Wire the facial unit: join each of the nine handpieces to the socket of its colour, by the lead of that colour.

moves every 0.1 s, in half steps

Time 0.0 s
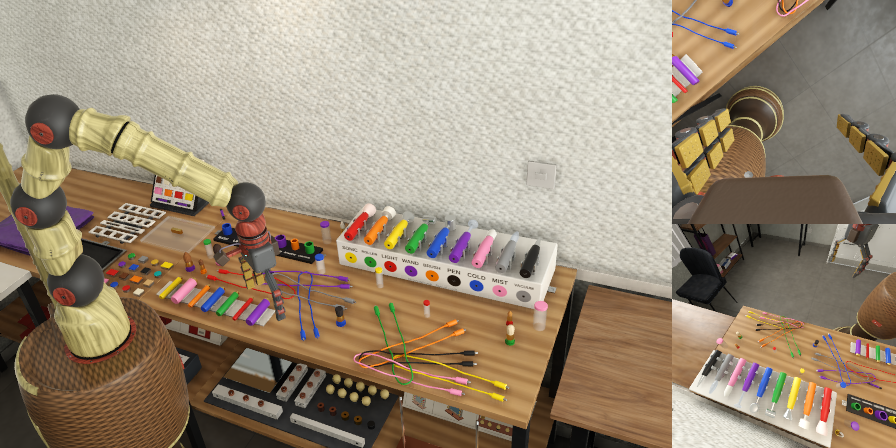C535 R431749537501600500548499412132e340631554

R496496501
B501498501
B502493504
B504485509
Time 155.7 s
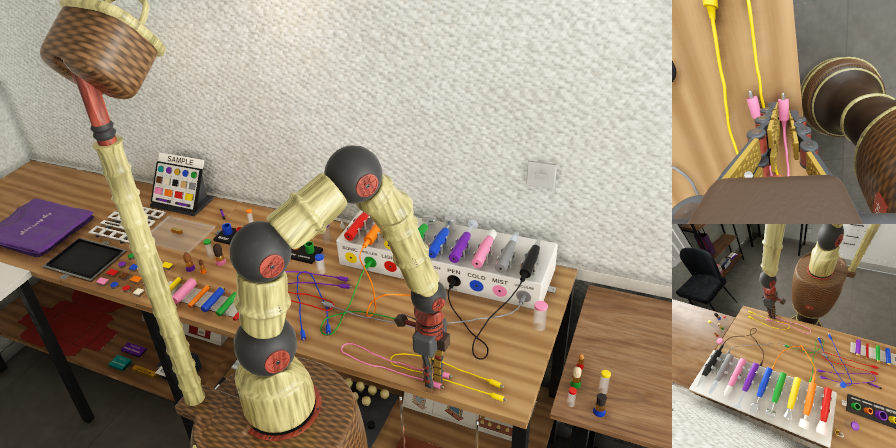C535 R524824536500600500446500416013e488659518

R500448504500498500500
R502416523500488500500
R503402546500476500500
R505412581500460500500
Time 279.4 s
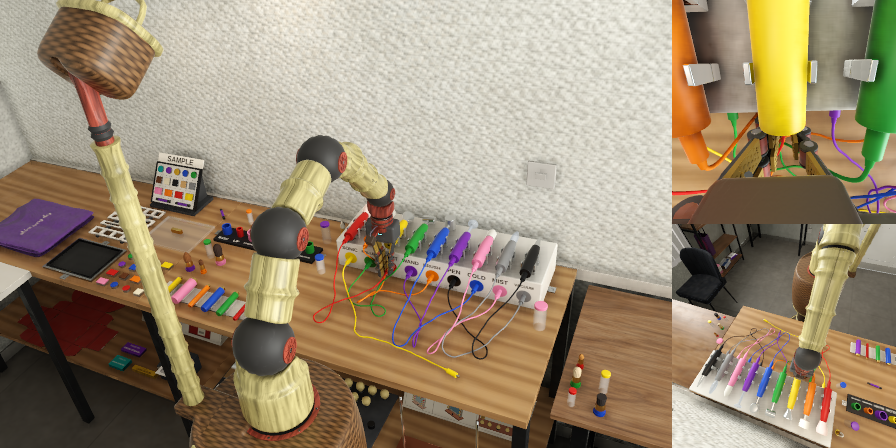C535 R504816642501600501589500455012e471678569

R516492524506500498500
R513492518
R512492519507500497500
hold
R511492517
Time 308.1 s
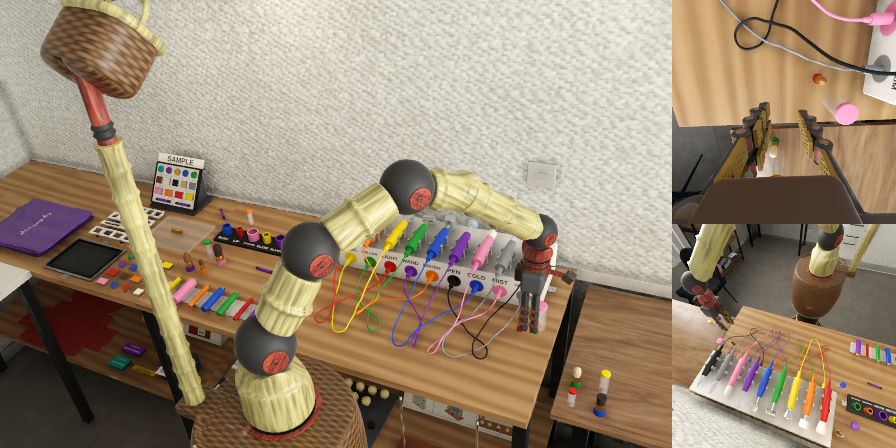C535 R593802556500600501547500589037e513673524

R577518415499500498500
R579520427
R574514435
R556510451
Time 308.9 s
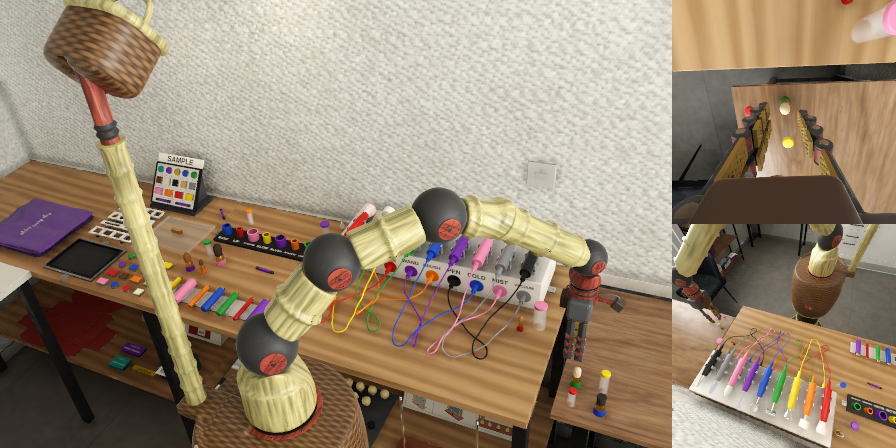C535 R613808538500600500546500589037e526684515

hold
R505514496
R512532493
R514554492
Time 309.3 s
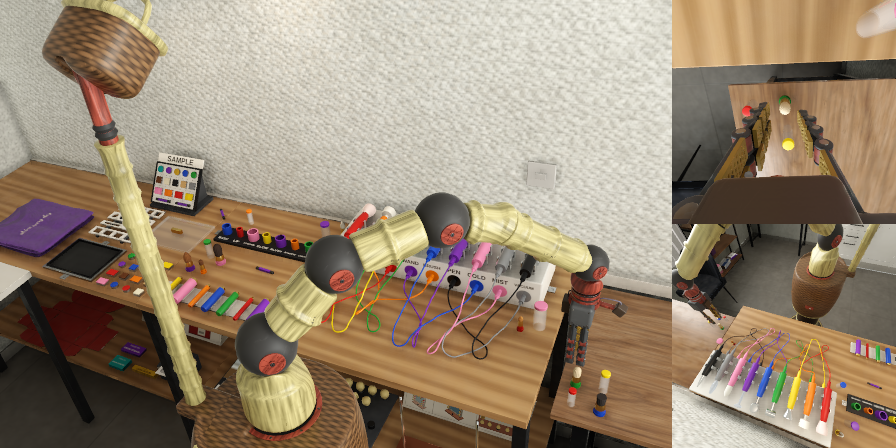C535 R615813537500600500546500589037e528687515

R513564495
R505570496
R499564498
R497552499
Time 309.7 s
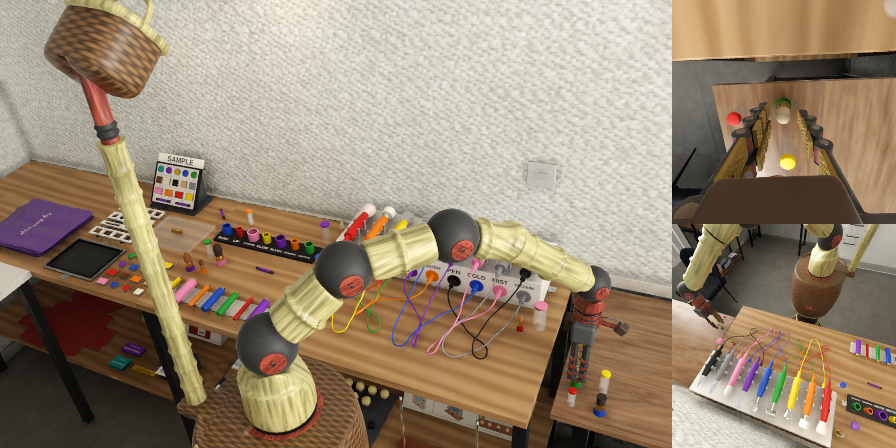C535 R617827536500600500546500589037e532698515

R495544498
R496532500
R496522500
R498508501
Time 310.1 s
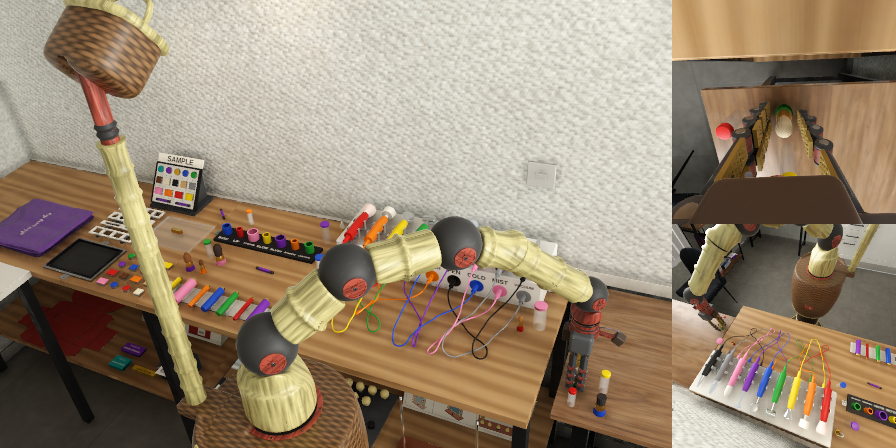C535 R617834536500600500546500589037e534703516

hold
hold
R497496499500500500481
R497496499
hold
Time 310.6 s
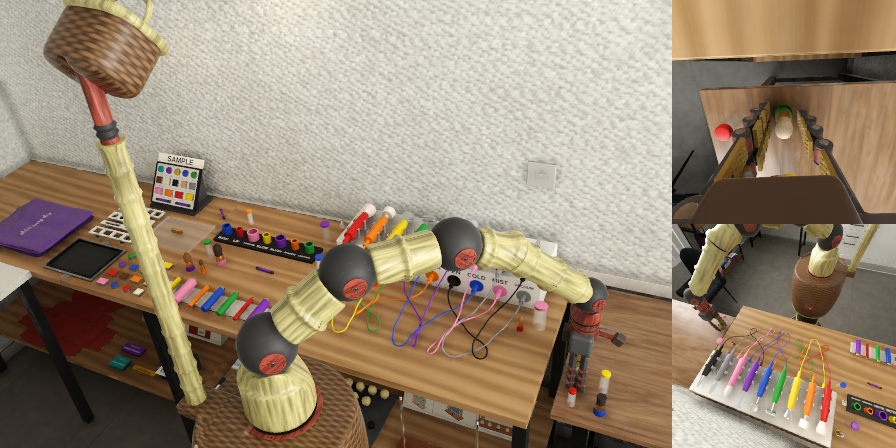C535 R617835536500600500546500589036e534703516

hold
hold
hold
hold
hold
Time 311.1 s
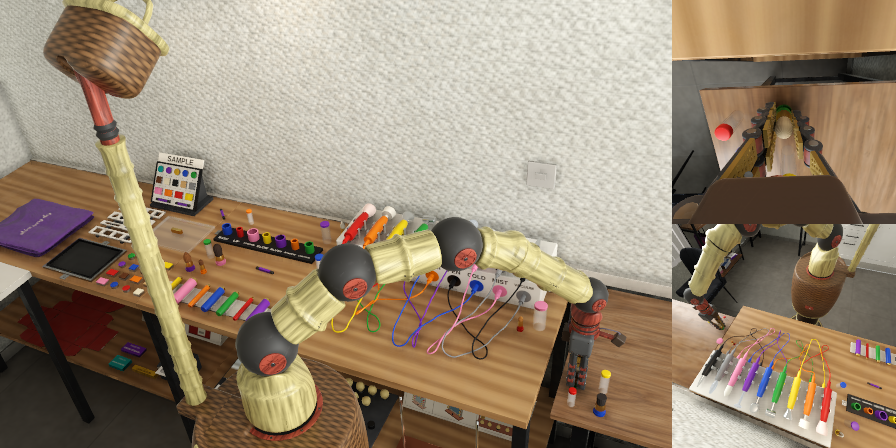C535 R617835536500600500546500589020e534703516

R497476499
R497454499
R494420502
R484402508
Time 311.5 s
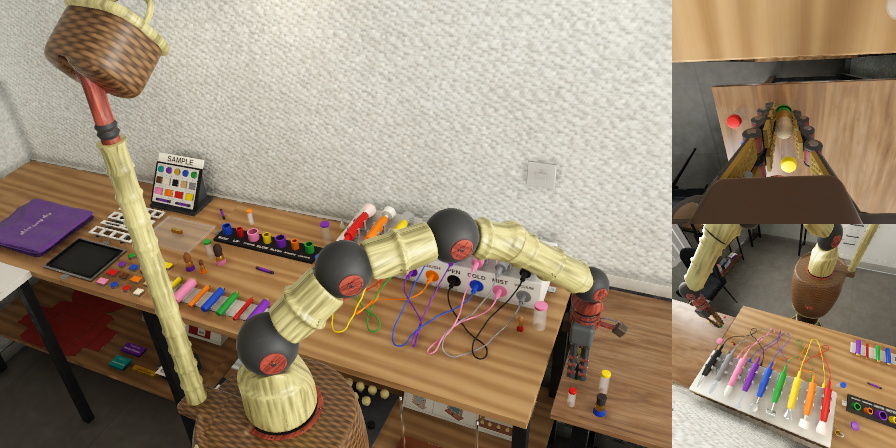C535 R616824537501600500546500589020e532697515

R463402527
R438422545
R418454561
R411478570
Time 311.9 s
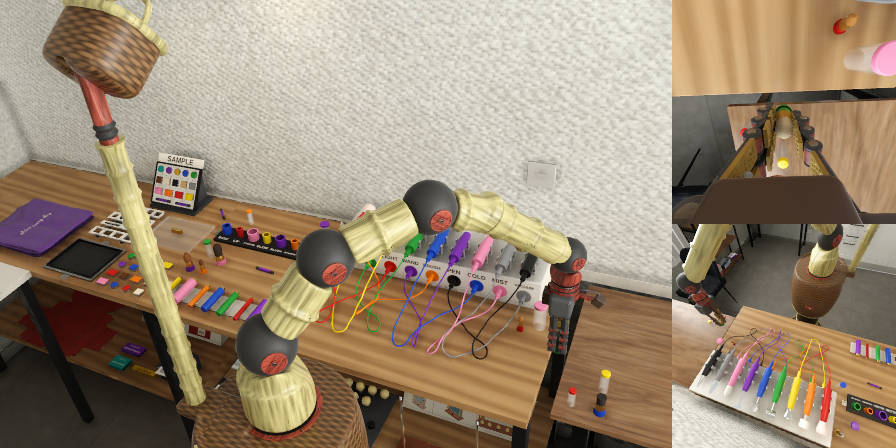C535 R603811547501600500546499589020e522682519

R407496570
R411498568
R418506559
R431514550
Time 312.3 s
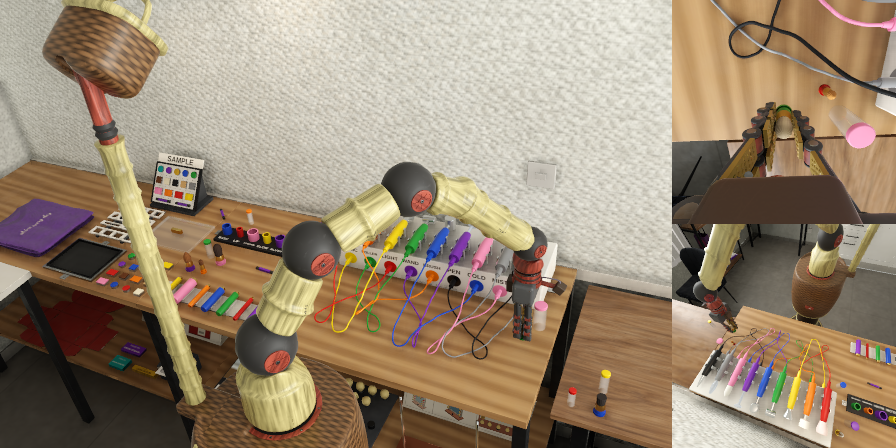C535 R586812561501600500546500589020e513675526

R453530533
R475538518
R487538505
R496526501
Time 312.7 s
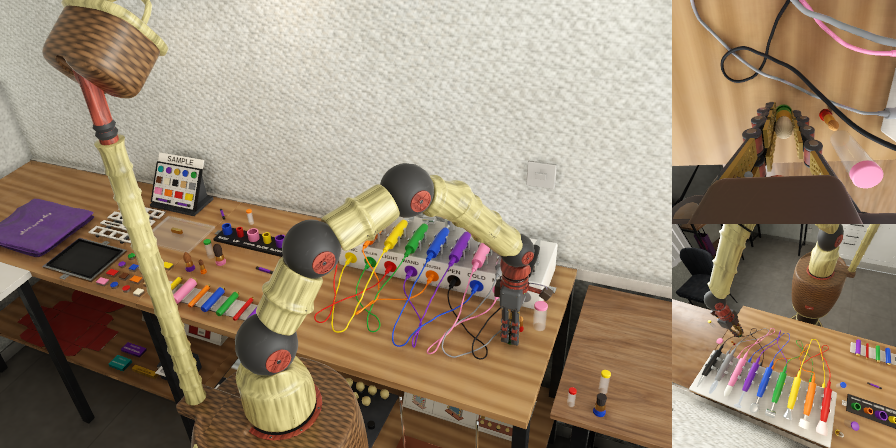C535 R581820565500600500546500589020e512678530

R497512499
hold
hold
hold
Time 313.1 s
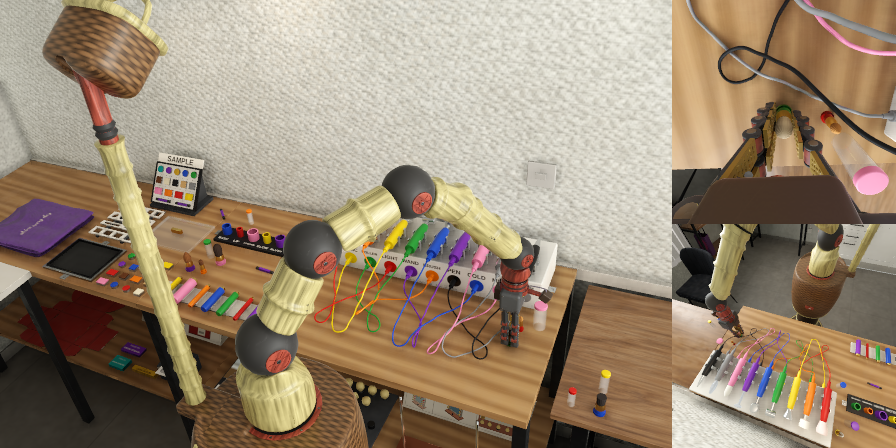C535 R581821565500600500546500589020e513679530

hold
R497500499
R497502499
R497504499
R497502499
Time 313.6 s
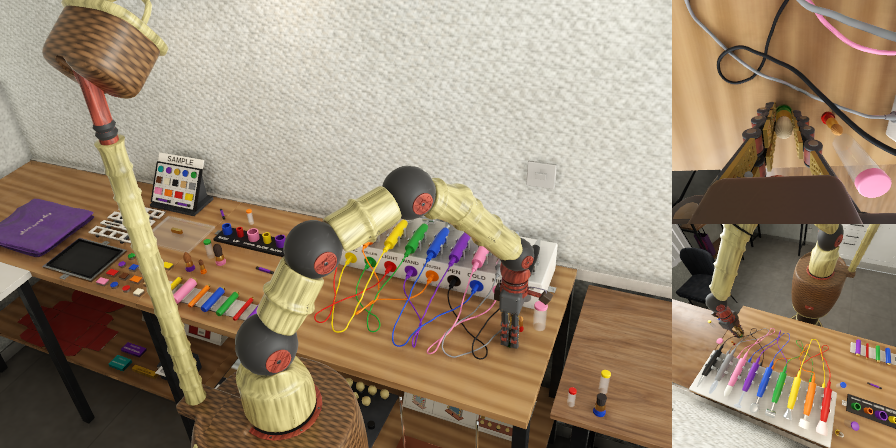C535 R581822565500600500546500589020e513680530

R497502499
R497496499
hold
hold
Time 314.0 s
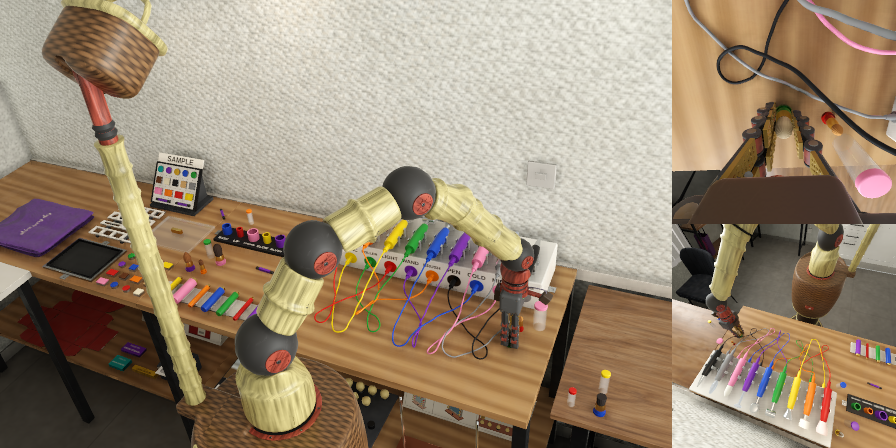C535 R581822565500600500546500589020e513680530

hold
hold
hold
R497496499500500500515
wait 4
